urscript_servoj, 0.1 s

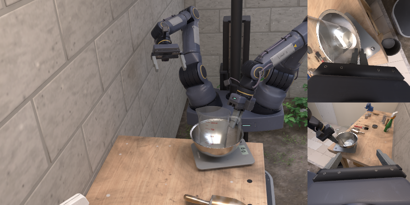R joints 7 -50 -10 130 22 48 114, 287 -262 279, 83 34 -45, 43 -89 12, 110. L joints 1 26 38 110 -43 41 112, 443 5 107, 33 -30 -90, -70 56 -44, 6. Torso joints 473. Camera 1639 22 866, -85 -23 -48, -22 97 -9
servoj([0.1289, -0.8723, -0.1735, 2.2762, 0.3882, 0.8429, 1.9932]) # right
rq_move(0) # right
servoj([0.0101, 0.4456, 0.6662, 1.9224, -0.7521, 0.7227, 1.9487]) # left
rq_move(242) # left
set_torso([0.473])

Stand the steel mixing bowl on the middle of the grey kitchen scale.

servoj([0.0129, 0.4518, 0.6567, 1.9349, -0.7612, 0.6982, 1.9539]) # left
rq_move(255) # left
